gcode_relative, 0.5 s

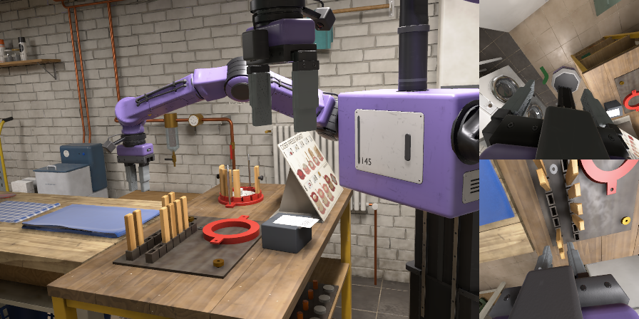R 565 -509 203, -1 0 -100, -61 79 0, 32. L 536 211 436, 0 0 -100, 0 -100 0, 94. Base. Camera 849 698 494, -44 -88 -19, -89 46 -6

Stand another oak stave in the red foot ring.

T1 G91 G1 X4.3 Y1.8 Z-18.8 A-0.2 B0.1 C0.5 S31.8
